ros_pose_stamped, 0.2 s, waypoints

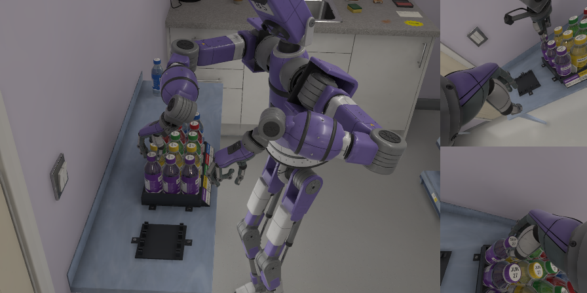R 499 50 181, 1 -1 -100, 63 -78 1, 24, tips 15 27 124, 24 66 125, 6 66 125, -10 43 56. L 359 322 244, 0 0 -100, -94 34 0, 39, tips 15 -20 124, 24 -74 125, 6 -74 125, -10 -40 66. Base. Camera 791 1251 1082, -33 -75 -58, -92 38 3
right_pose: {position: {x: 0.4988, y: 0.0503, z: 0.1805}, orientation: {x: 0.942, y: 0.335, z: 0.001, w: 0.006}}
right_gripper: {position: 0.0240}
right_thumb: {thumb_x: 0.0153, thumb_y: 0.0269, thumb_z: 0.1240}
right_index: {index_x: 0.0239, index_y: 0.0660, index_z: 0.1254}
right_middle: {middle_x: 0.0061, middle_y: 0.0658, middle_z: 0.1252}
right_ring: {ring_x: -0.0099, ring_y: 0.0426, ring_z: 0.0558}
left_pose: {position: {x: 0.3593, y: 0.3215, z: 0.2443}, orientation: {x: 0.574, y: -0.819, z: 0.002, w: 0.000}}
left_gripper: {position: 0.0392}
left_thumb: {thumb_x: 0.0145, thumb_y: -0.0196, thumb_z: 0.1243}
left_index: {index_x: 0.0238, index_y: -0.0736, index_z: 0.1254}
left_middle: {middle_x: 0.0062, middle_y: -0.0742, middle_z: 0.1252}
left_ring: {ring_x: -0.0098, ring_y: -0.0400, ring_z: 0.0661}
base: {forward: 0.0000, left: 0.0000, turn_left: 0.000}

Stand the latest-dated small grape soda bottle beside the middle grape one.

right_pose: {position: {x: 0.4984, y: 0.0498, z: 0.1801}, orientation: {x: 0.941, y: 0.338, z: 0.000, w: 0.006}}
right_gripper: {position: 0.0100}
right_thumb: {thumb_x: 0.0173, thumb_y: 0.0465, thumb_z: 0.1183}
right_index: {index_x: 0.0227, index_y: 0.0557, index_z: 0.1223}
right_middle: {middle_x: 0.0056, middle_y: 0.0571, middle_z: 0.1217}
right_ring: {ring_x: -0.0099, ring_y: 0.0427, ring_z: 0.0557}
left_pose: {position: {x: 0.3592, y: 0.3215, z: 0.2441}, orientation: {x: 0.574, y: -0.819, z: 0.002, w: 0.000}}
left_gripper: {position: 0.0399}
left_thumb: {thumb_x: 0.0146, thumb_y: -0.0195, thumb_z: 0.1243}
left_index: {index_x: 0.0239, index_y: -0.0738, index_z: 0.1255}
left_middle: {middle_x: 0.0062, middle_y: -0.0738, middle_z: 0.1252}
left_ring: {ring_x: -0.0099, ring_y: -0.0402, ring_z: 0.0658}
base: {forward: 0.0002, left: -0.0001, turn_left: 0.001}
